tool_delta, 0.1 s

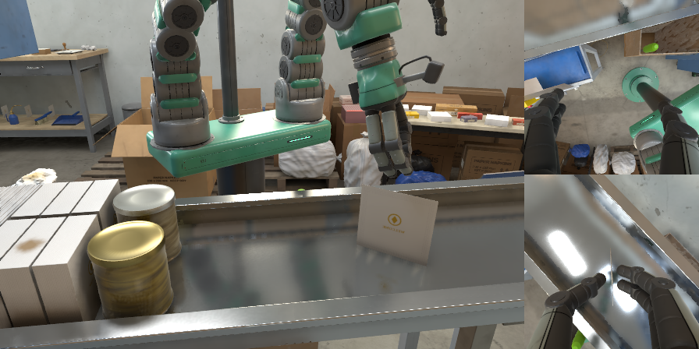R 201 209 518, 29 94 -19, -56 0 -83, 15, tips 0 -17 145, 12 15 147, -12 15 146. L 294 38 838, 0 100 0, -98 0 18, 126, tips 0 75 145, 12 -74 147, -12 -74 147. Camera 374, -1 40 92, 100 2 0

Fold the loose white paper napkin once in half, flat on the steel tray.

R493499519500500500497t500503500i500497500m500497500 L500500500
